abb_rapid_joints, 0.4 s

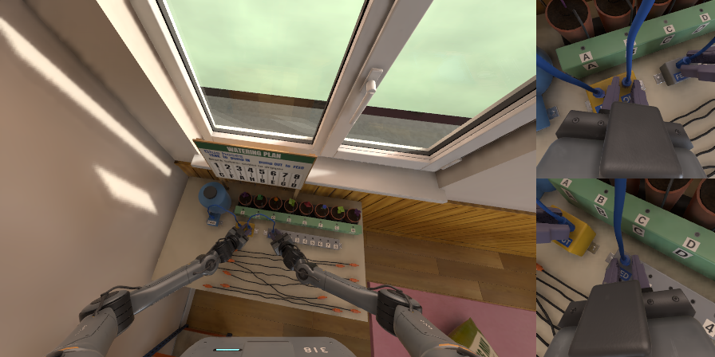R joints 6 23 -76 75 21 -23 35, 335 -32 53, 58 35 -73, 51 -86 0, 23. L joints 6 34 -70 81 12 -16 31, 358 108 67, 56 -40 -72, -63 -78 -6, 23. Torso joints 770. Base. Head 0 66. Camera 219 0 1019, 41 0 -91, 0 -100 0
T_ROB_R: MoveAbsJ [6.2,23.0,-76.4,75.0,21.4,-22.5,35.5], vmax, fine, tool0;
T_ROB_R: g_MoveTo 23.5;
T_ROB_L: MoveAbsJ [5.9,33.8,-70.2,80.6,11.9,-15.9,30.9], vmax, fine, tool0;
T_ROB_L: g_MoveTo 23.0;
Set_torso [769.6];
Set_base [0.0,0.0,0.0];
Set_head [0.0,66.1];

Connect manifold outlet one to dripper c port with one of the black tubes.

T_ROB_R: MoveAbsJ [5.0,27.0,-76.5,82.6,22.4,-26.0,33.4], vmax, fine, tool0;
T_ROB_L: MoveAbsJ [4.8,37.3,-69.8,86.3,11.4,-18.2,30.8], vmax, fine, tool0;
Set_base [0.1,0.0,0.0];
